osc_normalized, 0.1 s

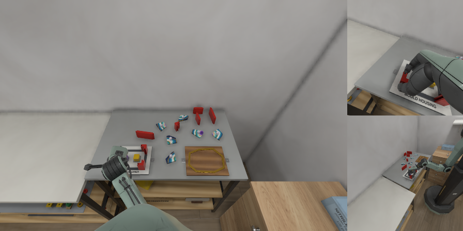R 23 549 57, -29 21 -93, 57 82 1, 18, tips 20 30 149, 20 80 150, 8 55 76, -14 52 68. Base. Head 56 45. Camera 76 67 778, 40 59 -71, 83 -56 0

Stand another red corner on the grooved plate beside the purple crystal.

[0.001, 0.000, 0.014, 0.000, 0.000, 0.000, 0.62, 0.000, -0.014, 0.000, 0.001, 0.018, 0.001, 0.000, 0.000, 0.000, 0.000, 0.000, 0.000, 0.000, 0.000, 0.000, 0.000, 0.000]
